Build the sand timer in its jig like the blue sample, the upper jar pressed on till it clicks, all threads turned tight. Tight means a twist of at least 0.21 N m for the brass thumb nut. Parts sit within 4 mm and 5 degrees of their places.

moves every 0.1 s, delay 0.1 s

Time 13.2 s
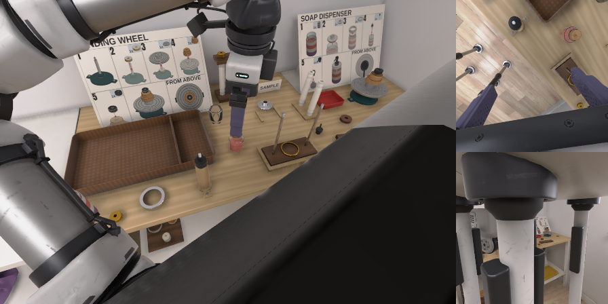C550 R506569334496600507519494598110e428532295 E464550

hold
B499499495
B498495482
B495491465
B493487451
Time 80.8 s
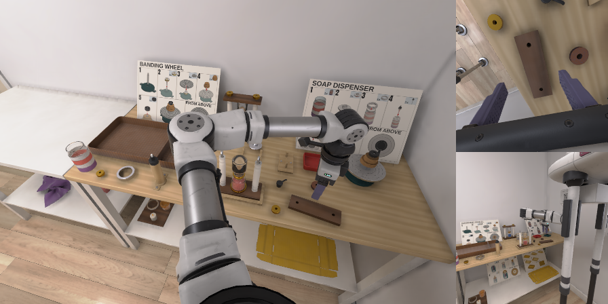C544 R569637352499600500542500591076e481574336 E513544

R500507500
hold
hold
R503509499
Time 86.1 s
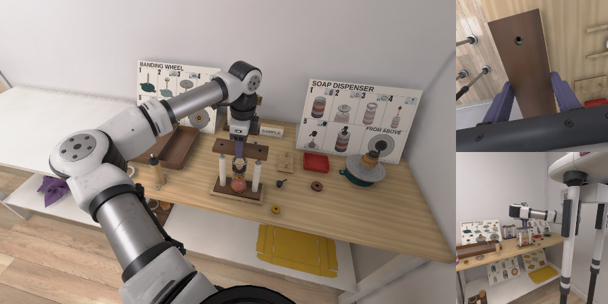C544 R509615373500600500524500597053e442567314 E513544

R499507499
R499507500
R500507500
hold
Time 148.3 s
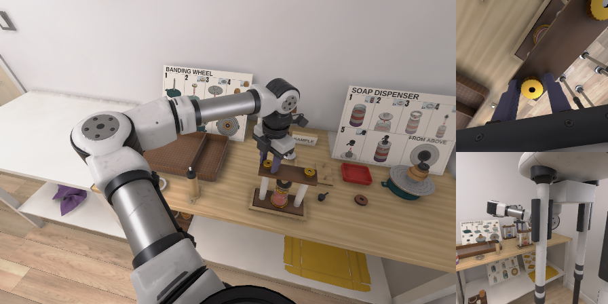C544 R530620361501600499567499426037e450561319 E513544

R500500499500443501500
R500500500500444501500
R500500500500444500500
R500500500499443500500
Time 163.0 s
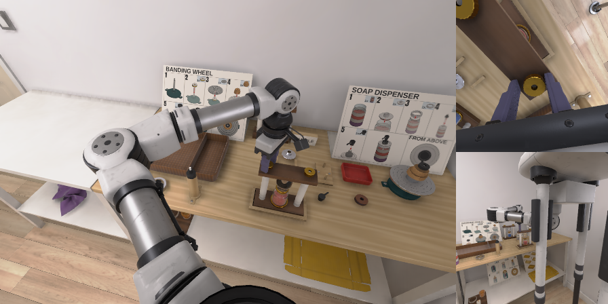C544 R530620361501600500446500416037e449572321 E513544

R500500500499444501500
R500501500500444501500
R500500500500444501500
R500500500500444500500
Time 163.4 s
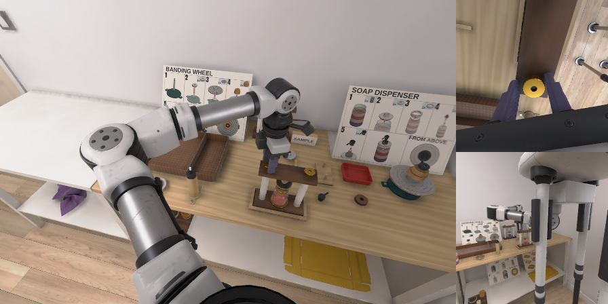C544 R530620361500600500528500404037e449569320 E513544

R500500500500443500500
R500500500499443501500
R500500500499444501500e501492499
R500500500500444501500
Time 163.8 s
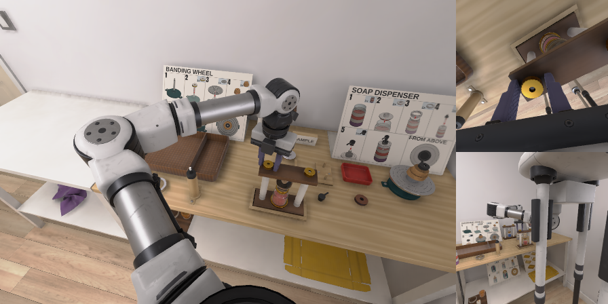C544 R530620361501600500591499459037e449564319 E513544

R500500500500444501500
R500499500499444500500
R500499500499444500500
R500500500500444501500
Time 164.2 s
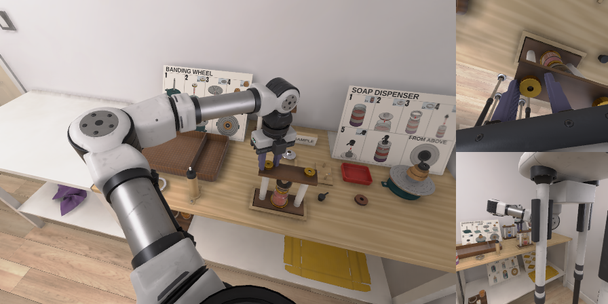C544 R530620361501600499591499541037e450559319 E513544

R500500500500444501500e501488497
R500500500499444501500
R500501500499456501500
R500500500500479500500
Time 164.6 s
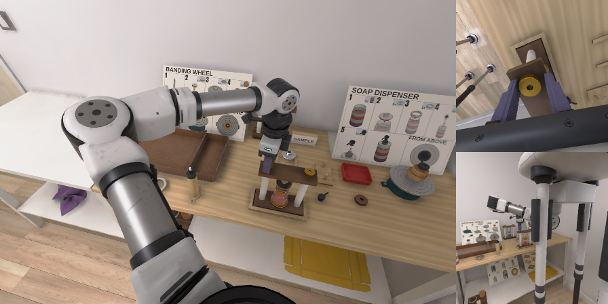C544 R530620361501600500531500595037e451554317 E513544

hold
R500500500500500500500
R500500500
R500500500500500500496
hold
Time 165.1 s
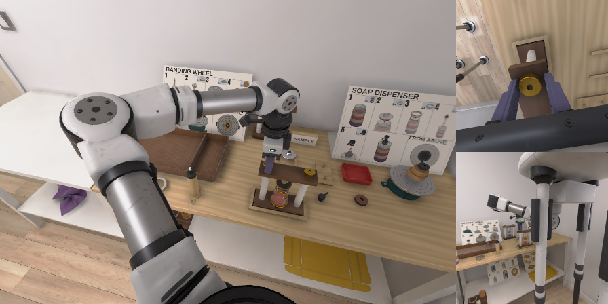C544 R530620361501600500521500598037e451552317 E513544

hold
R500500500500500500496
hold
R500500501500500500496
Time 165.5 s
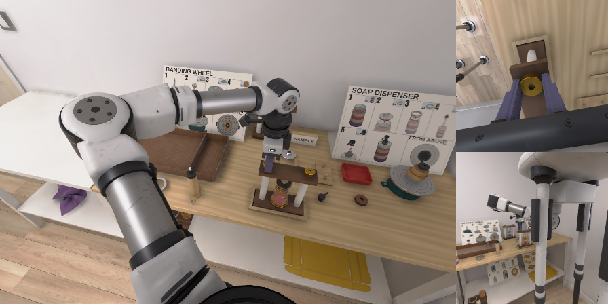C544 R530620361501600500521500598029e451552317 E513544

hold
R500500501500500500496
R500500500500513500500
R500500500500536500500
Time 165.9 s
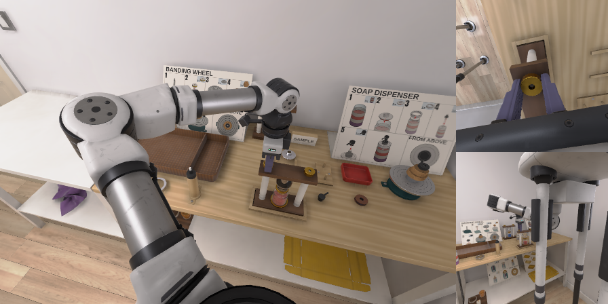C544 R530620361501600499521500598028e451552317 E513544

R501500500501551500500
R501500500501555500506
R501500499500556499500
R502500499500557499500e499516504
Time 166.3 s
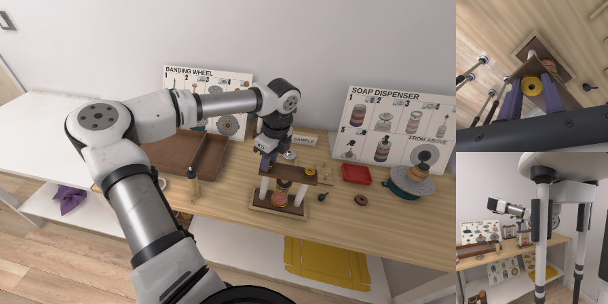C544 R530620361500600500577500564027e451556318 E513544

R502500499500557499500
R502500499500556499500
R502500499500556499500
R502500499499557499500
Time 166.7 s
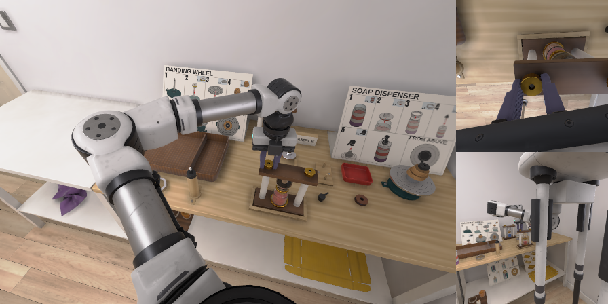C544 R530620361499600500599501484027e450562319 E513544

R502501499499557498500
R502501499499556498500
R503501499499556498500
R503501498499557498500
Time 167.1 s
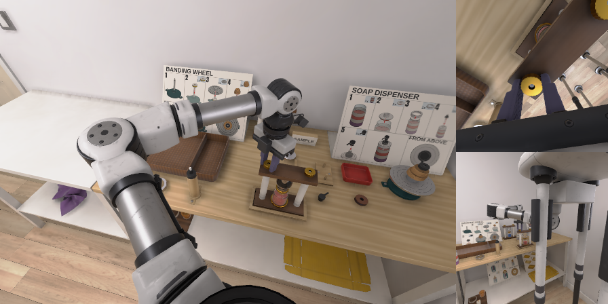C544 R530620361499600500553501415027e450566320 E513544

R502501498499557498500
R502501499499556498500e498515501
R502501499499556498500
R502501499499556499500
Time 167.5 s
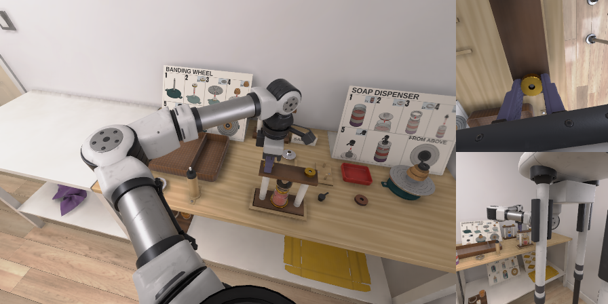C544 R529620360499600501470500404027e449571320 E513544

R501501499499557499500
R501500499499557499500
R501500499499556499500
R501500499499556499500
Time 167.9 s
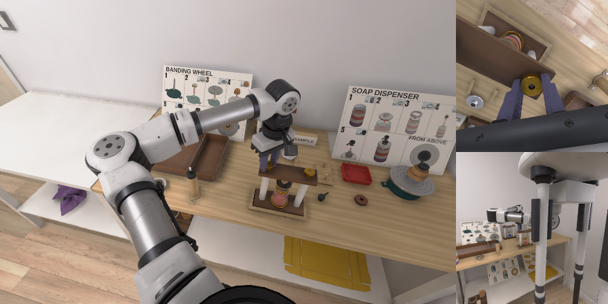C544 R529621361500600500408500460027e449574321 E513544

R501500499499556499500
R501500500499557499500
R501500500499557499500
R501500500500556499500
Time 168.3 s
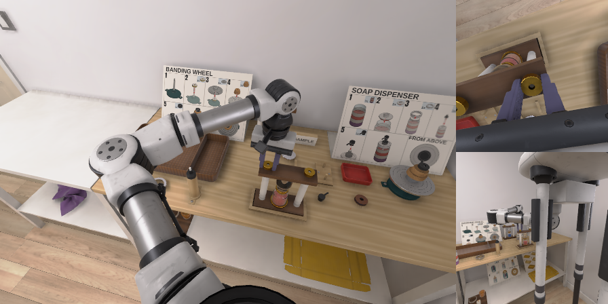C544 R529621361499600500409499542027e449576321 E513544

R501500500500543499500
R501500501500521499500
hold
hold
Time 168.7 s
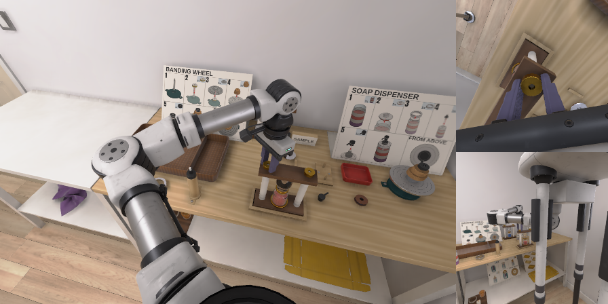C544 R530621361499600500450499586027e450577322 E513544

R500500500
R500500500500500499510
hold
hold
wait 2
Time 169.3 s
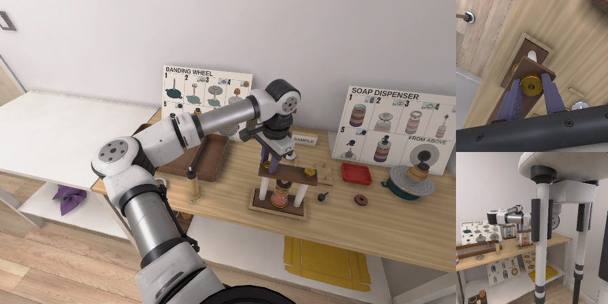C544 R530621361500600500450500587036e450577322 E513544

hold
R500500500500487500500e500503500
R500500500500463500500
R501499500500447500500
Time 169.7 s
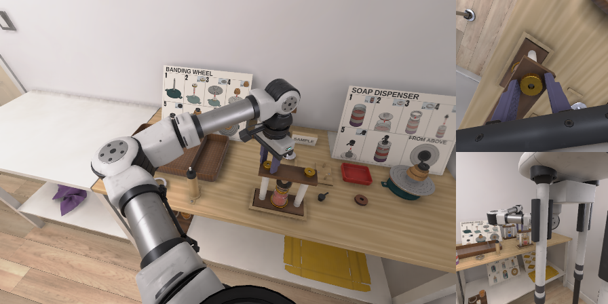C544 R530620361500600500444500583037e450577321 E513544

R500499500499442501500
R500500500499442500500
R501500500500442500500e500497500
R500499500500441501500
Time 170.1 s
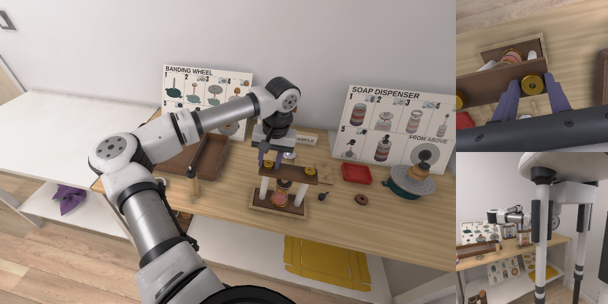C544 R530620361501600500401501513037e449574321 E513544

R500500500500441501500
R500501500500442500500
R500500500499442500500
R500499500499441500500
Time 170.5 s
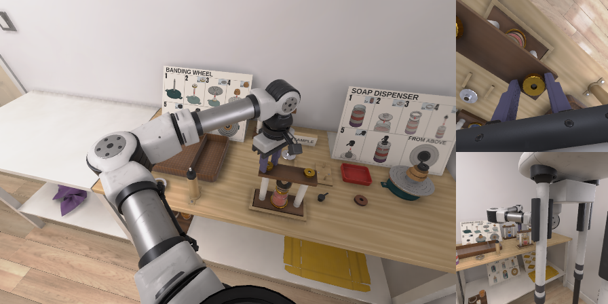C544 R530621361500600500427501432037e449573321 E513544

R500499500500441501500
R500500500500442501500
R500501500500442500500
R500500500500441500500
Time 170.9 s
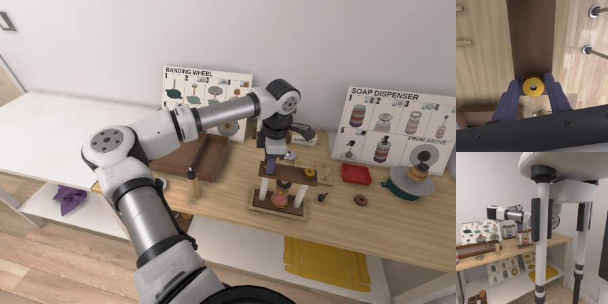C544 R530621361500600500507500400037e449569320 E513544

R500499500499441501500
R500500500499442501500e501493499
R500500500500442500500
R500500500500455500500
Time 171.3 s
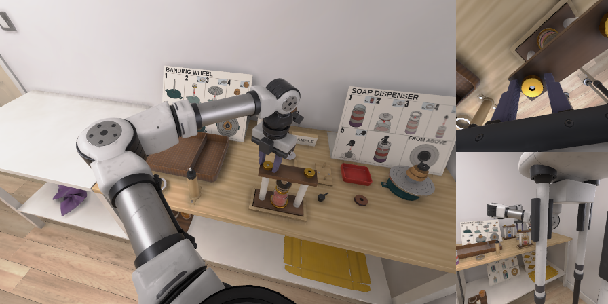C544 R530620361500600500582500443037e449565320 E513544

R500499500500478500500
hold
hold
R500501500500501500496
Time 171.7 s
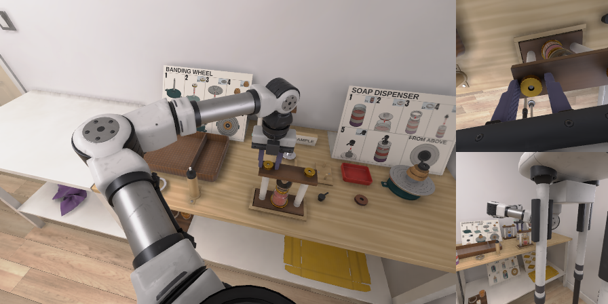C544 R530620361501600500598499481037e449563319 E513544

hold
R500500500
R500500500500500500496
hold
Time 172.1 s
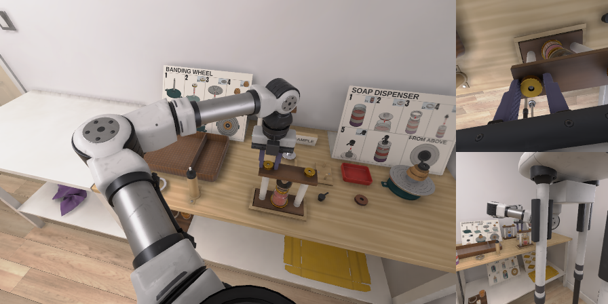C544 R530620361501600500598499480029e449563319 E513544

R501500500500500500496
hold
R501500500500500500496
R501500500500504500500
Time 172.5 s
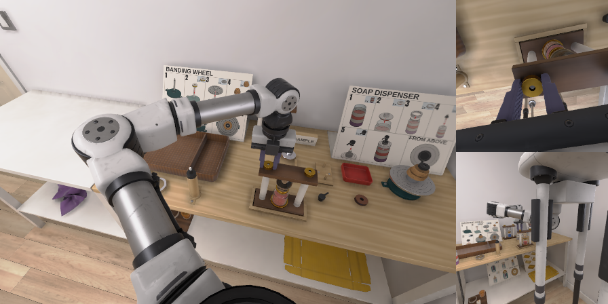C544 R530620361501600500598499480028e449563319 E513544

R501500499500523500500
R502500499500543500500
R502500499500553500506
R502500499500556500500
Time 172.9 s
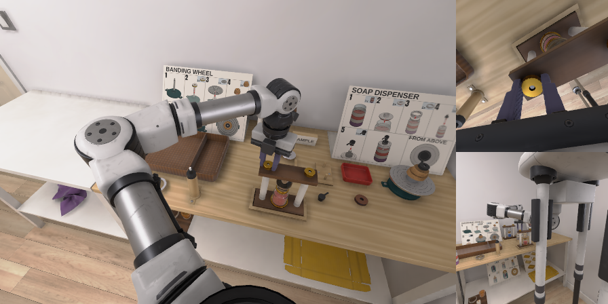C544 R530620361500600500581500441027e449564320 E513544

R501500499500556499500
R501500499500555499500
R501500498499555499500e500512502
R501500498499555499500
